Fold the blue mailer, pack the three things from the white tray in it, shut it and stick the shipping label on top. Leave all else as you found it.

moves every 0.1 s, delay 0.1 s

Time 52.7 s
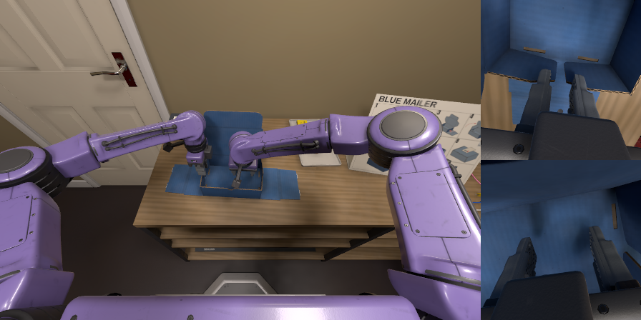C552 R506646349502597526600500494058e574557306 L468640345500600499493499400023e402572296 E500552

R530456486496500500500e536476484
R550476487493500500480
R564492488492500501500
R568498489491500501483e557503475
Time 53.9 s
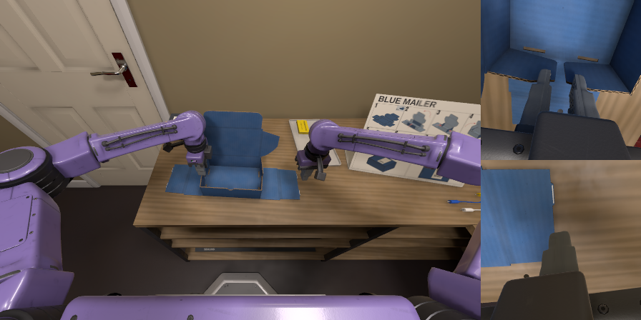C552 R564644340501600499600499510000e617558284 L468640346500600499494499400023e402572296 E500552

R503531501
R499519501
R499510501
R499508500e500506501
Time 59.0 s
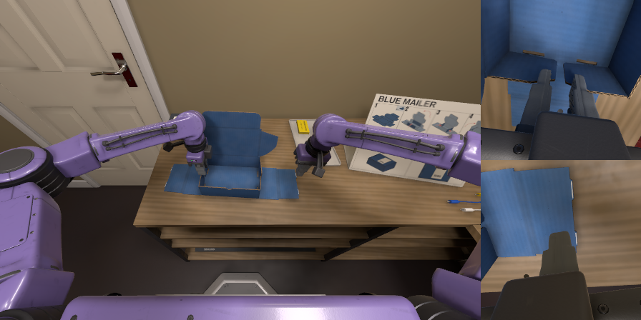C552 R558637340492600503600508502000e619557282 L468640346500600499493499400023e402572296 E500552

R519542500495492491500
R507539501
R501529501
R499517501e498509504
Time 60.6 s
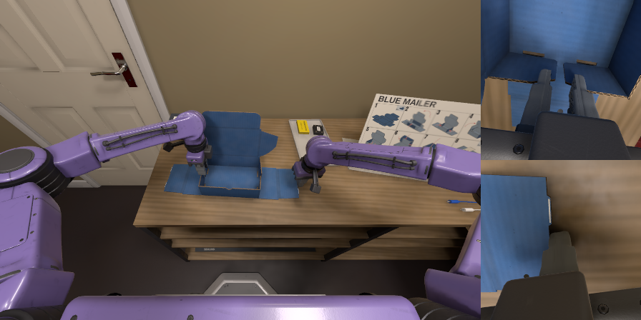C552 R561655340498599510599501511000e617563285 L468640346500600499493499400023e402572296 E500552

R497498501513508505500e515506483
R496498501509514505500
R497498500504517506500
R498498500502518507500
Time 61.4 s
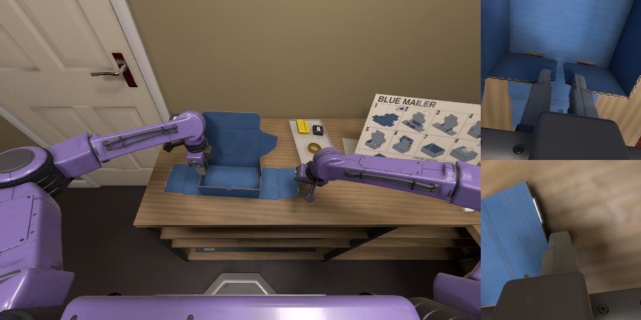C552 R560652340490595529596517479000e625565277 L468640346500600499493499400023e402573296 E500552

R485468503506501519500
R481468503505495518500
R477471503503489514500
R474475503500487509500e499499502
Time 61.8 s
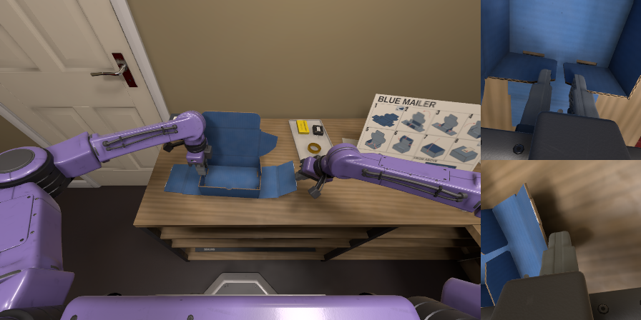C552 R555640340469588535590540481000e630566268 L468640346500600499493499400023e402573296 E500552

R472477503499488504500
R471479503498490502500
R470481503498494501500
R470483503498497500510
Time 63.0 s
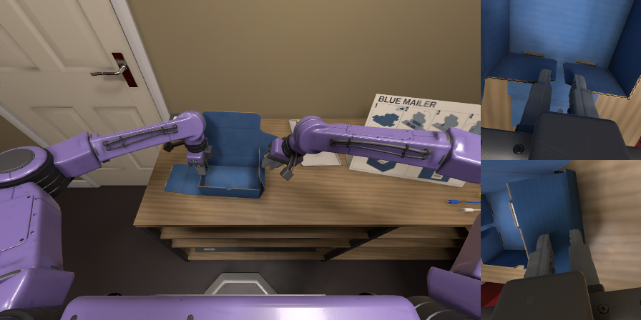C552 R526626342462589524591541494020e616556285 L468640346500600499493499400023e403572296 E500552

hold
hold
R490506502500500500512
R480511504500500500530
R475517505500500498500
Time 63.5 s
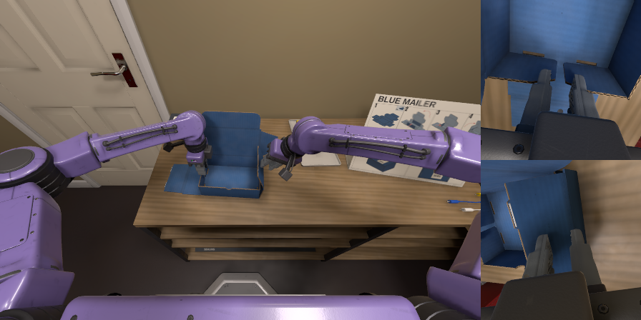C552 R524627342461589524591541494038e615556286 L468640346500600499493499400023e402572296 E500552

R477520506500500496513
R483523507502501493500
R488525508503501489500e472498519
R493524508504502486500
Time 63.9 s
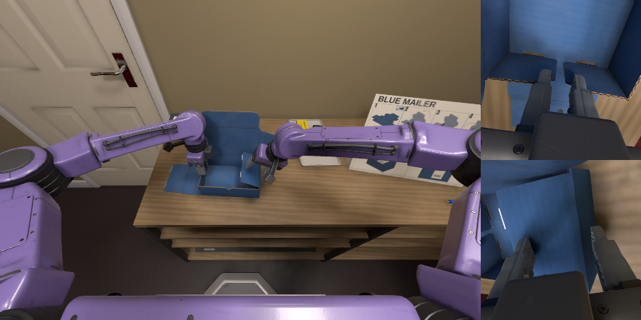C552 R517634344467591525593535494063e606555293 L468640346500600499493499400023e402572296 E500552

R497522508505502483493
R501519508506502482500
R503516507507502482489
R504513507507501482500
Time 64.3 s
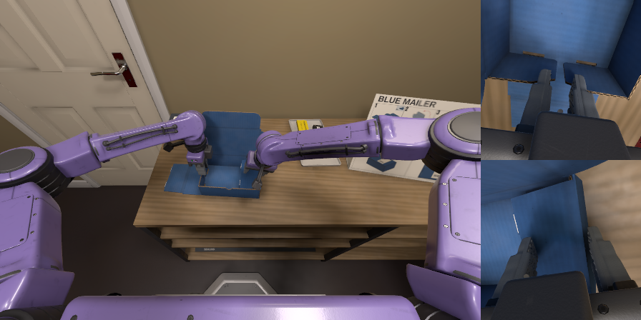C552 R516642346488594532599515494050e594553299 L468640346500600499493499400023e403572296 E500552

R504512506507500482496e467494509
R506510506507500482500e467497508
R507510506507500483497
R508507505506500487500
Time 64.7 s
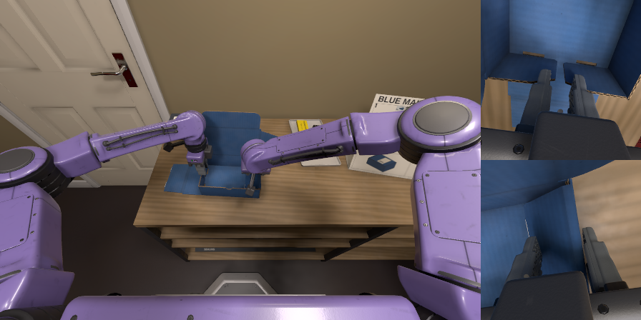C552 R518645348509591540600493494044e582550303 L468640346500600499493499400023e403573296 E500552

R508505505505499492493
R508501504504499497500
R507500502502500499490
R507498502
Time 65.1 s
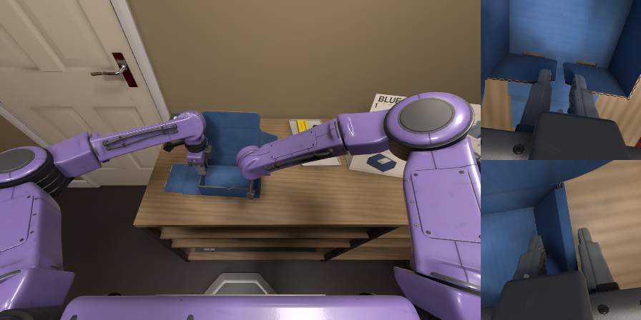C552 R521646349516587546599485494031e576549303 L468640346500600499493499400023e403572296 E500552

R508499501500501499490
R507499502
R506501502499500498493
R504500502
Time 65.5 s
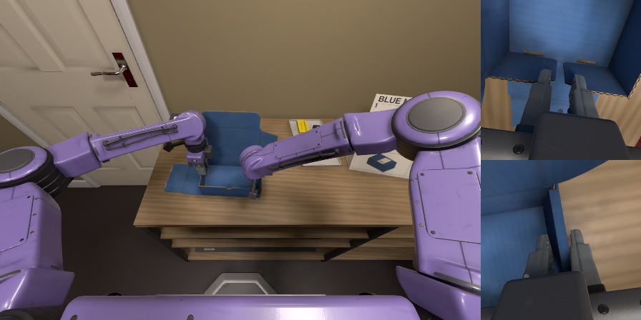C552 R522645349515587546599486494019e578548303 L468640346500600499493499400023e403572296 E500552

hold
hold
R501500501500501498491
hold
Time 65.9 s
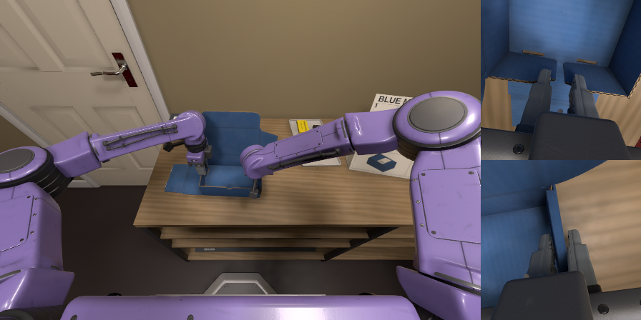C552 R523645349515587546599486494015e579548303 L468640346500600499493499400023e403572296 E500552

L500509499
hold
hold
R502502501500500497500
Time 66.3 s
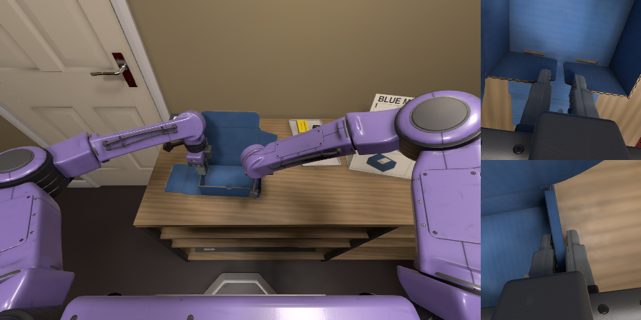C552 R522645349514588546599487494014e579548302 L468640346500600499493499400023e402572296 E500552

hold
hold
hold
R502508502502500498508
R502514503503500499500
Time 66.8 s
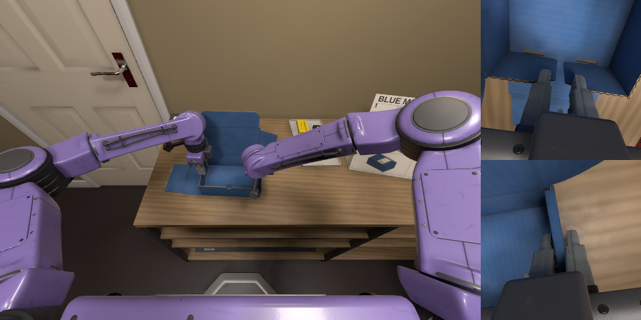C552 R523645349514588546599487494014e580548302 L468640346500600499493499400023e402572296 E500552

R502518504505500500500e496512505
R502522505505500501508
R502525504504500501508
R503523503502501501500
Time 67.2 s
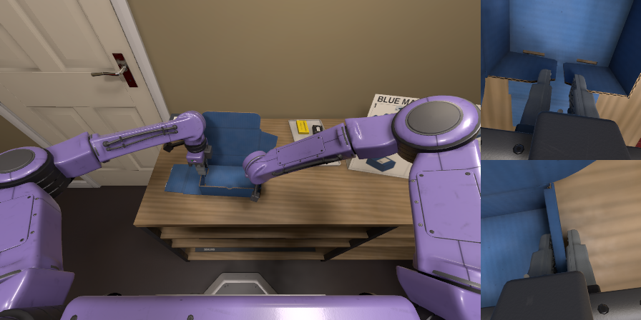C552 R523649350511585552599490495016e580550304 L468640347500600499493499400023e403573297 E500552

R502520502502501502508
R502518502
R502514502
R502512502501500500500
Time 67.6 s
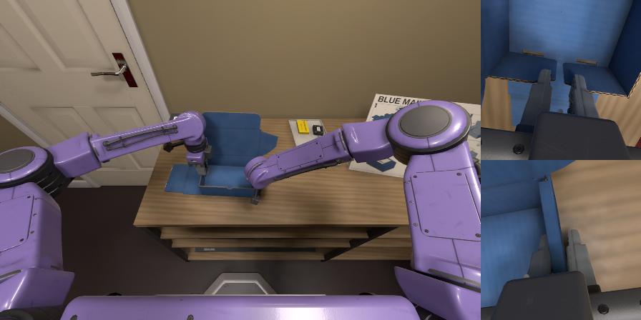C552 R523652350509584553600493494016e580553304 L468640347500600499493499400023e403573297 E500552

hold
hold
hold
L489492496499493500500
L476478493499485500500
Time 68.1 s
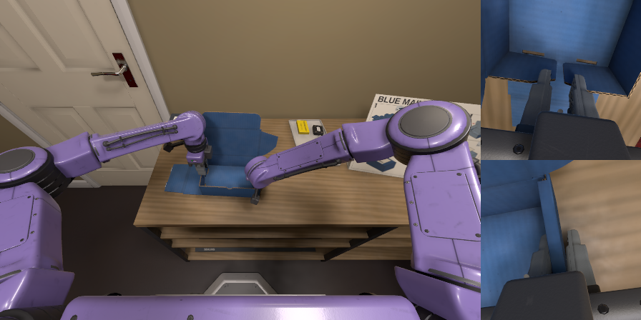C552 R523652350509585553600494494016e580553304 L468640347500600499493499400023e403573297 E500552

L464477494500474500497e473486479
L457487499501467500495e473490477
L455499503500462501500e476495478
L455504506500461501494e479497479
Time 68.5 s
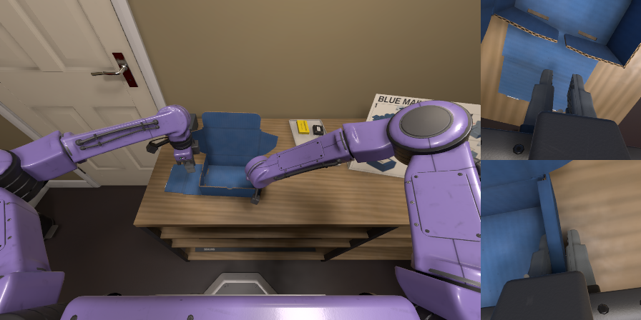C552 R523652350508585552600494494016e581553304 L457633344500600500521500402019e394568290 E500552

L458509507499460501500e484499483
L461512509500461501496e487501486
L463515509499461502500e490502489
L464518509499461502493e493503492
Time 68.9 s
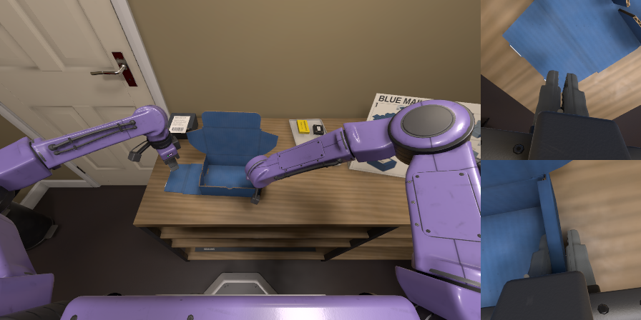C552 R523652350508585552600494494016e581552304 L441635346500600500566500425007e388567283 E500552

L466523510498462502500e496506496
L469527510499465502500
L480534507499475502500
L491538504500486501500
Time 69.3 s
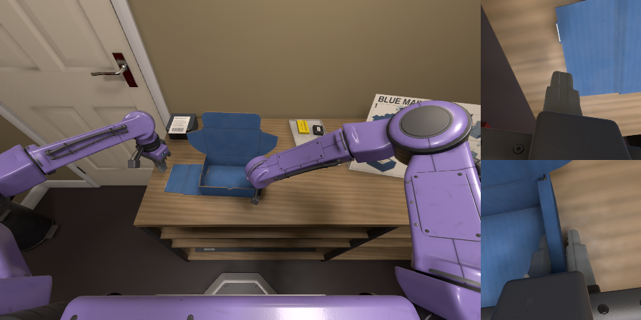C552 R523653350508585552600494494016e581553304 L428643348498600498594501465000e386570281 E500552

L499531502
L501520502
L501511502
L501509501
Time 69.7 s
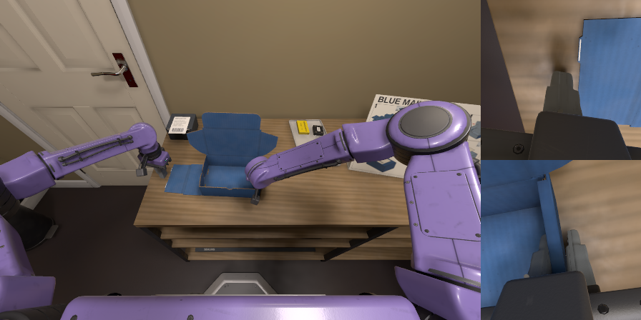C552 R523653350508585552600494494016e581553304 L426654349498600497597502477000e387573282 E500552

L504506501
L507503502
L509502502
L510502502
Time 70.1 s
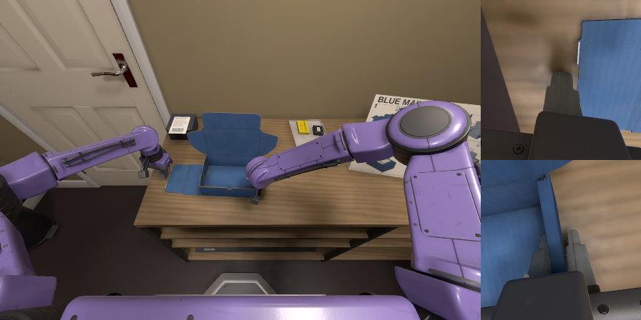C552 R523653350508585552600494494016e581553304 L427656349498600498597502477000e387573283 E500552

L507500502501500499500
L505498501503500497500
L504498501508500495500e486503484
L504498502513500493500e482505478
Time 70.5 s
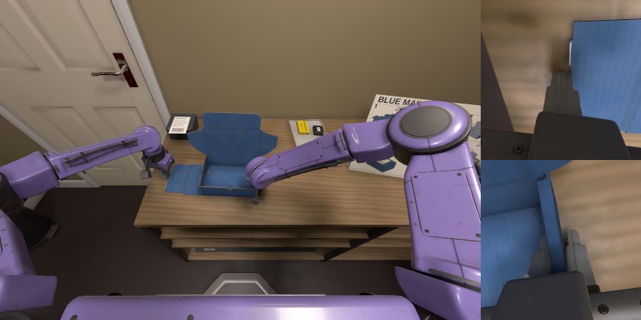C552 R523653350508585552600494494016e581553304 L428656349498600499597502477000e387573283 E500552

Re497506502 L504499501515500493500e481506473
L505498502516499493500
L505498501512493493500
L505498501508487493500
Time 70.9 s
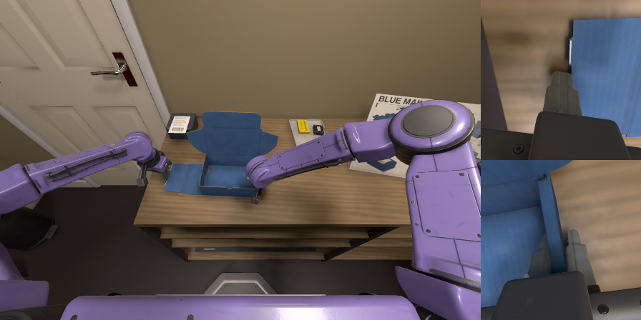C552 R523652350508585552600494495016e581552304 L429654349505598517598498478000e381574274 E500552

L504498500503483492500
L504497500501482492500
L504495500500483492500
L504491501500485492500
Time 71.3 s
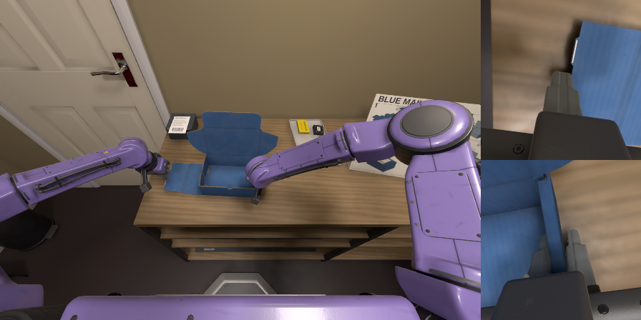C552 R523652350508585552600494494016e581552304 L429653349509596526600491497000e378574270 E500552

L508482501501488487500
L513473501503492482500
L519468501504499479500
L522468501504506479500
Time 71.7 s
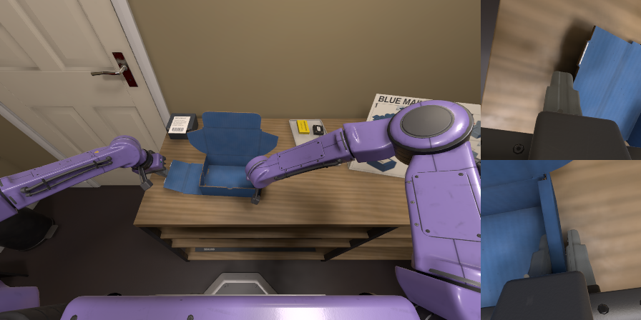C552 R523652350508585552600494494016e581553304 L431647349519594530596476513000e376573265 E500552

L526472500501511484500
L528475500499513490500
L530478500498513495500
L530478500498510498500e506497515
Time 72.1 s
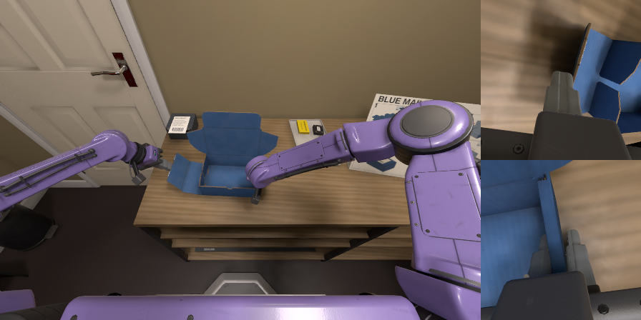C552 R523652350508585552600494494016e581553304 L439636348541587529590457502000e375572262 E500552

L530481500498506499500e507497515
L531484500498503500510e507496515
L532488500498501501509e509493517
L533491499498501503520e511494520
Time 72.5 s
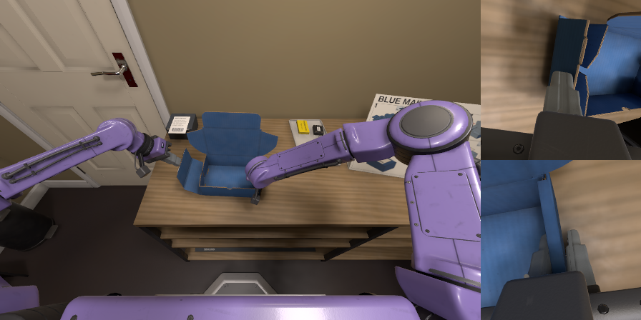C552 R523652350508585552600494494016e581553304 L450629347545587523589455495000e377571268 E500552

L534496499497501503500
L533499500497502503500
L522501501498501502500
L510502502
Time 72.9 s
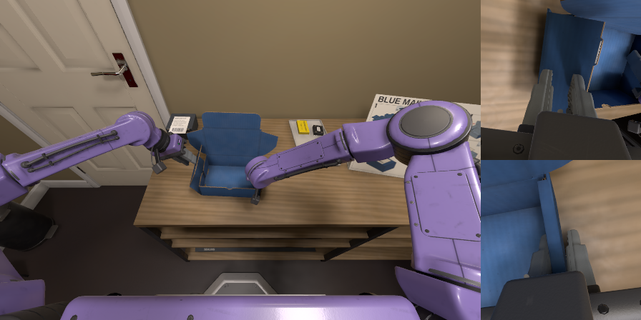C552 R523653350508585552600494494016e581553304 L462626346542589519591459495020e382569276 E500552

L502502502
hold
hold
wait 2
L510506502500500500512
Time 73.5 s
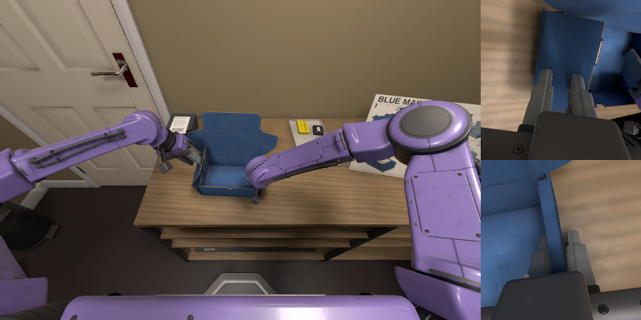C552 R523653350508585552600494494016e581553304 L464626346541589519591459495020e383568277 E500552

L520511502500500501531
L525517503500500502500
L523521504501500504512
L517525506503499507500
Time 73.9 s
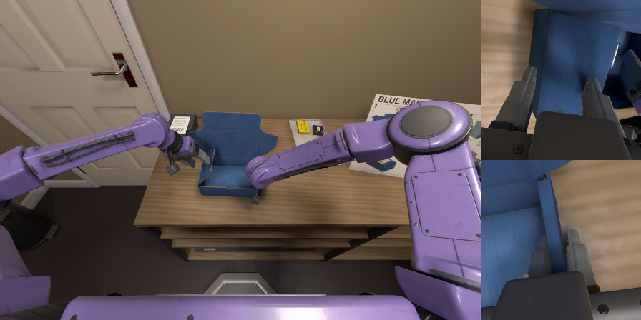C552 R523653350508585552600494494016e581553304 L470629346540590519591460494051e386568281 E500552

L513527506504499510500e518501519
L507525507506498513500e517500517
L503522508507498516493e518500517
L500518508508498517500e520496517
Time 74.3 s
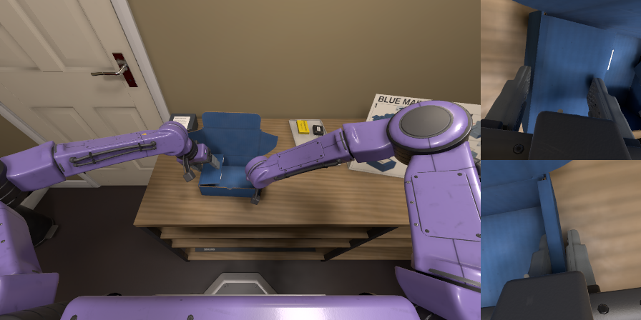C552 R523652350508585552600494494016e581553304 L475637348529593524596471494063e392568288 E500552

L501517508509499517493
L499516509509499516500
L499515508509500515495
L496513508509500515500
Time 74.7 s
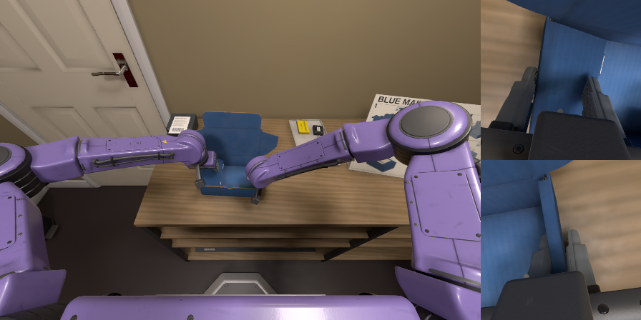C552 R523653350508585552600494494016e581553304 L474643350508594535600494494051e399566294 E500552

L495514508509500515500
L495511508507500511497
L494507507506501506490
L494504505
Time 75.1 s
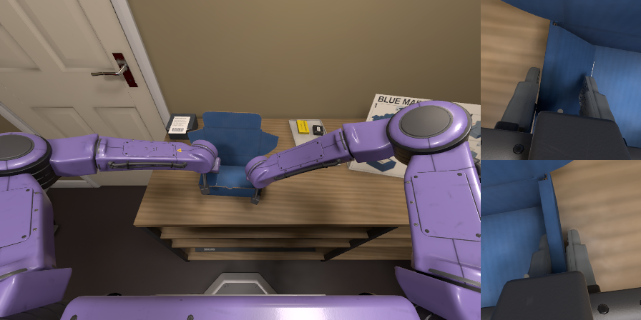C552 R523653350509585552600494494016e581553304 L472645352491589545599513494045e406564298 E500552

L495503504501500501490
L494502504e494502497
L494501503500500501490e494504497
L494500503500500501490e494503497
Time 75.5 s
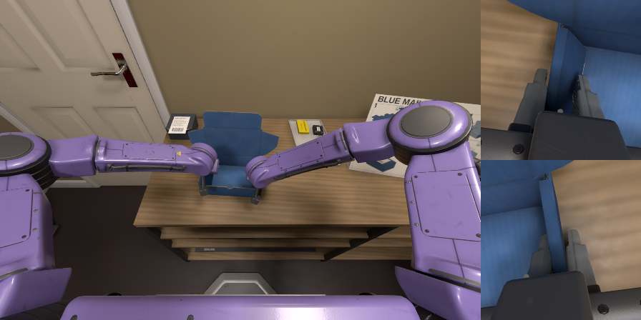C552 R523653350509585552600494493016e580553304 L470645352490587548599515494030e404564297 E500552

L494502503500499502490
L495502503500499503490
L497502503499499503496
L498502503
